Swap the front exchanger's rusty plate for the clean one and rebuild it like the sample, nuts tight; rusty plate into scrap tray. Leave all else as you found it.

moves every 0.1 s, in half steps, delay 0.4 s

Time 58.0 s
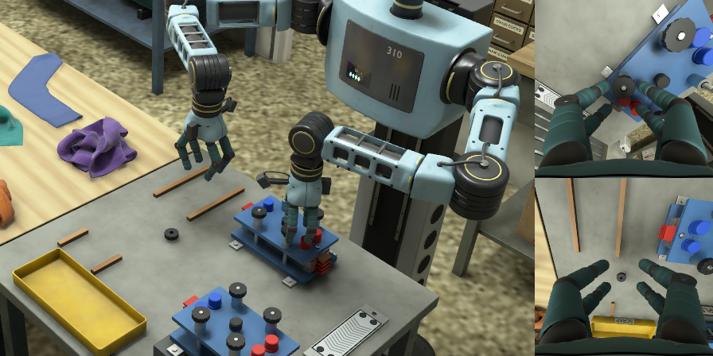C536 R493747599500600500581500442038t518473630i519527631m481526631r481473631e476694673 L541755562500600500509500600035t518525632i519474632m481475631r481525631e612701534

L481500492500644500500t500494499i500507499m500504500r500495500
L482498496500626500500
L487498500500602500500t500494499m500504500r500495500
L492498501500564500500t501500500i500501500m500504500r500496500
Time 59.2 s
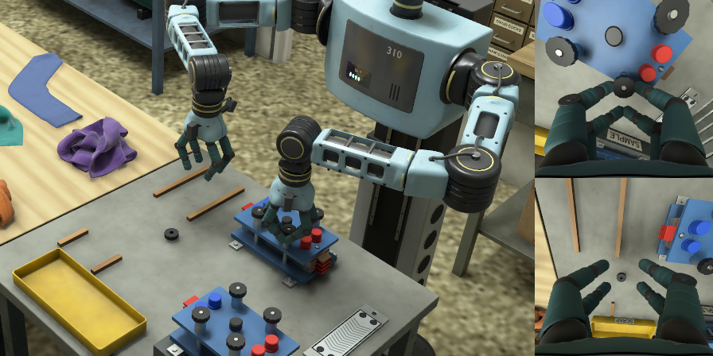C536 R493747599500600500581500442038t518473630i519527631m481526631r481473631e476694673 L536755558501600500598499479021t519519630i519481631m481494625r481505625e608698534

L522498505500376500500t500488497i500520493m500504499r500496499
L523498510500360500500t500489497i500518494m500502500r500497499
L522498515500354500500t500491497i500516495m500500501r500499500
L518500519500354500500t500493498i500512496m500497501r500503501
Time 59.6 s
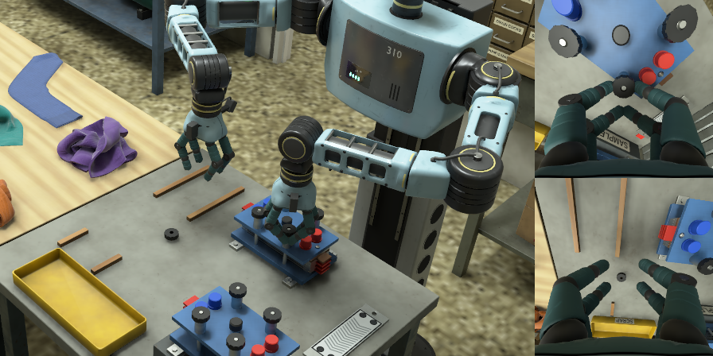C536 R492747599500600500581500442038t518473630i519527631m481526631r481473631e476694673 L537755558500600500600500501022t519519630i519481631m481494626r481506626e609698534

L514500521500352500500t500495499i500510497m500495502r500505502
L510500523500352500500t500496499i500508498m500494502r500506502e499506502
L504500524500352500500t500497499i501507498m500494502r500506502e493502502
L499500524500352500500i501506498m500495501r500505501e489506504
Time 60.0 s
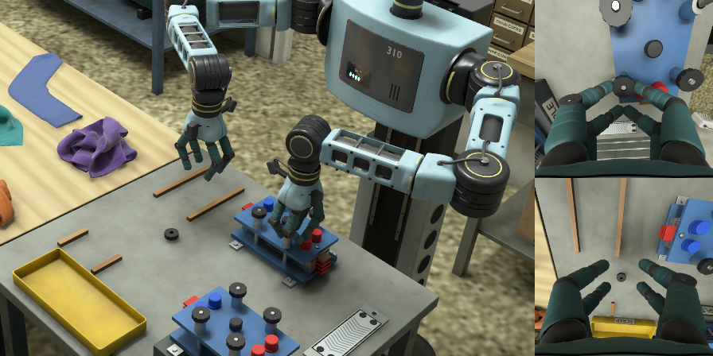C536 R493747599500600500581500442038t518473630i519527631m481526631r481473631e476694673 L540755560500600500567500574023t518519631i519480631m481493628r481506627e612700533

L494500523500352500500
L490500520500354500500t500494498i501510497m500501499r500499499
L485498516500354500500t500491498i501515496m500507498r500493498
L482498514500352500500t500488496i501519493m500511495r500489495
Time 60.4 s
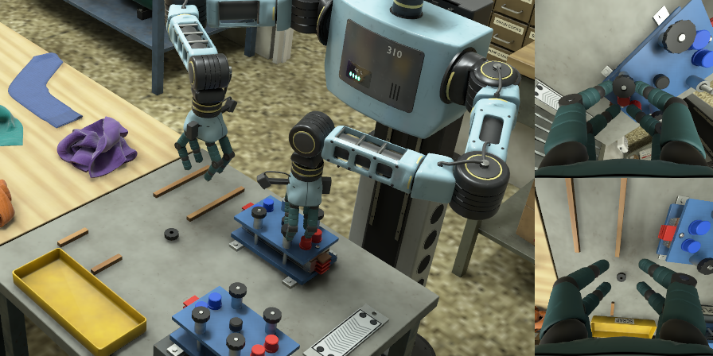C536 R493747599500600500581500442038t518473630i519527631m481526631r481473631e476694673 L541755563500600500484500599024t518520631i519480631m481487630r481512629e612701534

L480498510500352500500t500487496i501520493m500511496r500489496
L479500504500352500500t500489497i501517494m500505498r500495498
L478500498500352500500t500492497i501514495m500499501r500501501
L481500492500352500500t500494498i501511497m500496502r500504502
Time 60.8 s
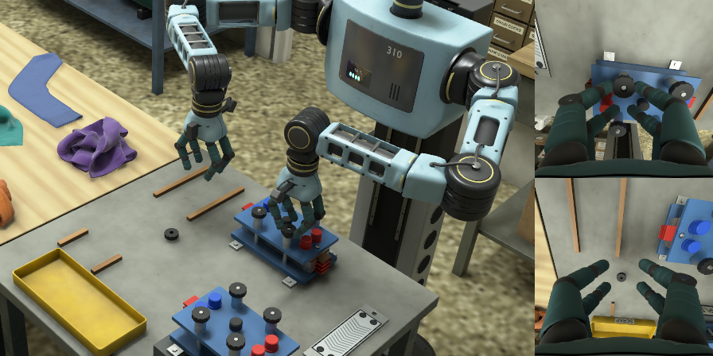C536 R492747599500600500581500442038t518473630i519527631m481526631r481473631e476694673 L539755567500600500413500550023t518519631i519480631m481488629r481511628e609703535

L483500489500352500500t500495498i501509497m500494502r500506502
L487498484499354502500t500496499i501508498m500494502r500506502
L489500481499354502500i501508498
L496500479500354500500t500493499i501511497m500501500r500499500
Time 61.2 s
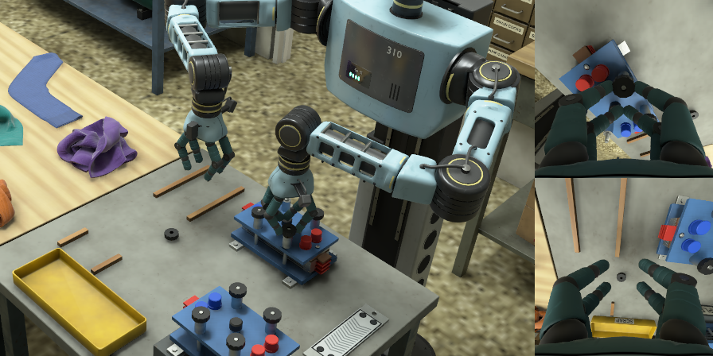C536 R493747599500600500581500442038t518473630i519527631m481526631r481473631e476694673 L535755567500600500407500463023t518519631i519480631m481492627r481507627e606705537

L500500477500352500500t500491497i501515495m500505498r500495498
L505500478500352500500t500490497i501515495m500506498r500494498
L509500479500356500500t500491498i501513496m500503499r500497499
L512500484500374500500t500493498i501512496m500499500r500501500
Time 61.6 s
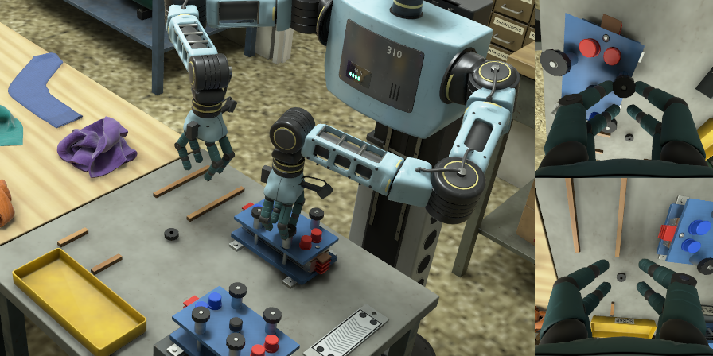C536 R493747599500600500581500442038t518473630i519527631m481526631r481473631e476694673 L532755564500600500470500405024t518520631i519480631m481487629r481512629e604707538

L513498487500400500500t500494498i501510497m500497501r500503501
L509494495500438500500t500495499i501508498m500495502r500505502
L507490498500470500500t500496499i501507498m500495502r500505502
Li501507498
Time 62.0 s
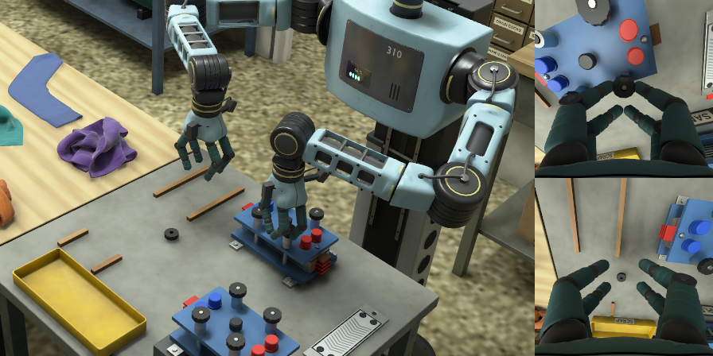C536 R492747599500600500581500442038t518473630i519527631m481526631r481473631e476694673 L533755560500600500555500416023t518520631i519480631m481491628r481508627e605710538

Li501507498
Li501507498
L502498501t500495499i501508498
Li501508497m500501499r500499499
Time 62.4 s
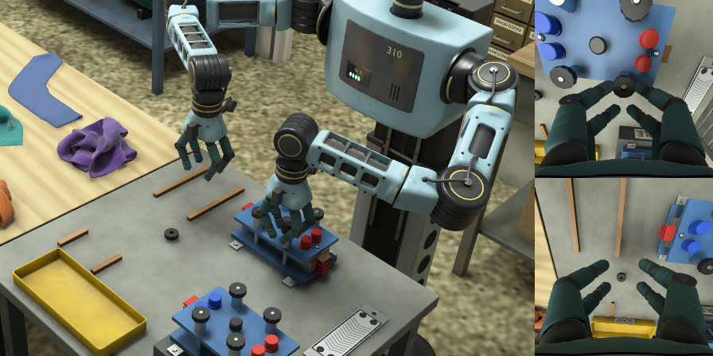C536 R492747599500600500581500442038t518473630i519527631m481526631r481473631e476694673 L534754559500600500581500442024t518520631i519480632m481487629r481512629e607711538

R503498500 L502496501t500494498i501509497
R513498490500502500500 L502480501i501508497
R526498477500504500500 L502464497500506500500
R547496456500506500500 L507462475500540500500t500493498i501512496m500503499r500497499
R565494439500508500500 L512470449500580500500t500492497i501515495m500505498r500495498
R578494427500510500500 L519484431500608500500t500491497i501516495m500506498r500494498
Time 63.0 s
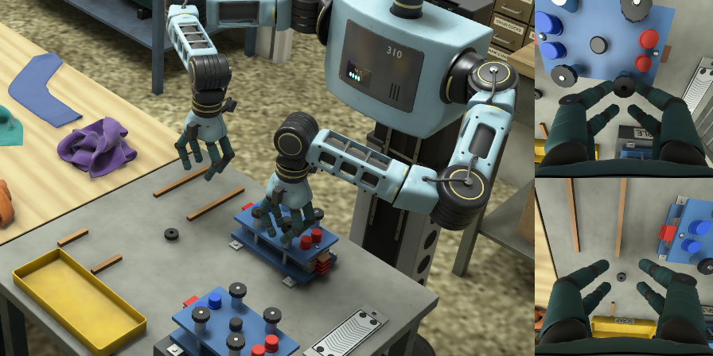C536 R492747599500600500581500442038t518473630i519527631m481526631r481473631e476694673 L534754559500600500581500442024t518520631i519480631m481486630r481513629e607711538

R585494422500512500500 L524494425499618502500
R587496421497512500500 L528512428499620502500i501515495r500498500
R584502426497510500500 L528528435499620502500t500492498i501514496m500500501r500500501
R566524442497508500500 L525550449498622499500t500493498i501512496m500498501r500502501
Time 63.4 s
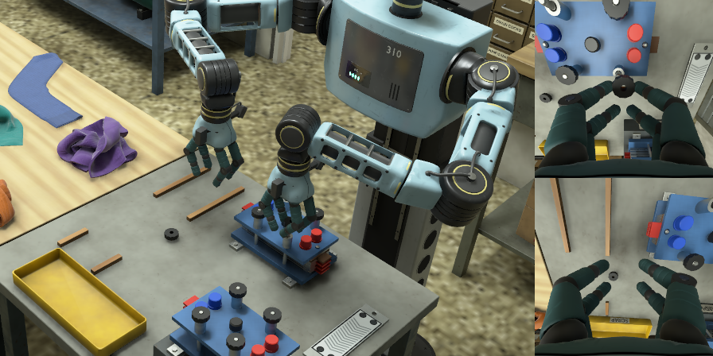C536 R499747592500600501579500439038t518473630i519527631m481526631r481473631e478694665 L535748555500600500567500426023t518519631i519480631m481489628r481511628e608708537

R542544462498506499500 L524568463498622499500t500494498i501511496m500497501r500503501
R521552483 L522582479499622502500t500495499i501509497m500495501r500504501
R507546495 L520592490499620502500t500496499i501508498m500495502r500505502
R502530501 L518594499499620502500t500495499i501509498m500497501r500503501
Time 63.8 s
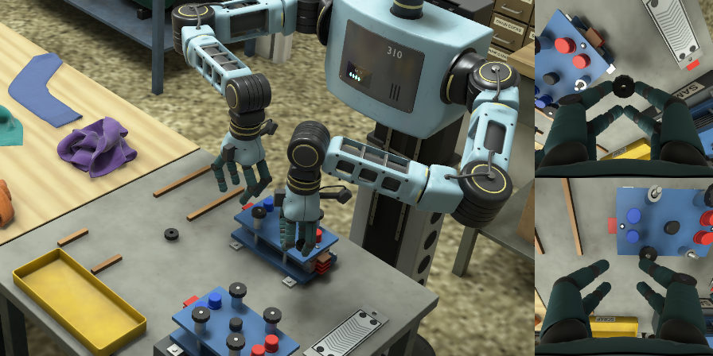C536 R513746578500600501575500434038t518473630i519527631m481526631r481473631e484695648 L539750542500600500502500400023t518519631i519480631m481492627r481507627e615705534

L519592505499612502500t500494498i501511497m500501500r500500501
L513574506500582500500t500493498r500498499
L509556505500546500500
L503532502r500499500
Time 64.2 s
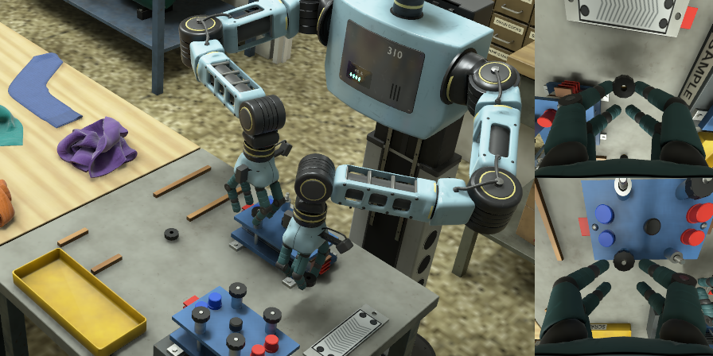C536 R519754573500600501573500432038t518473630i519527631m481526631r481473631e487698643 L543763537500600500434500425024t518520631i519480631m481488629r481511629e619708534

L503516502499506502500t500496499i500507498m500499500r500501500
L500502503t500499499i500503499m500499500r500501500
Lt500501500i500499500r500502500
Lt500503500i500497500m500497500r500503500
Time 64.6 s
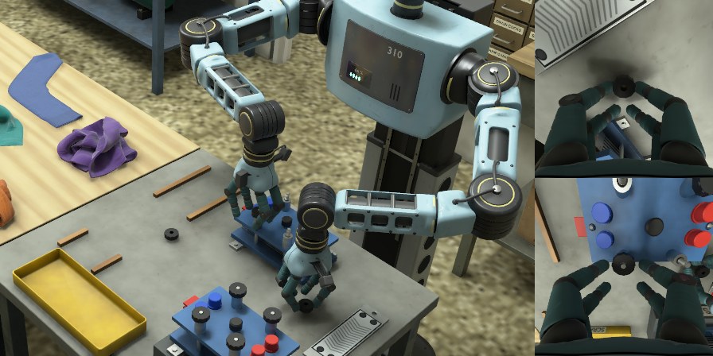C536 R519756573501600500573500432038t518473630i519527631m481526631r481473631e487699643 L545777537500600501405500469023t518520631i519480631m481488629r481511629e621712535

Lt500505500i500495500m500495500r500505500
Lt500508500i500492499m500488501r500512501
Lt500505500m500489502r500512502
Lt500502500i500496500m500491502r500510502
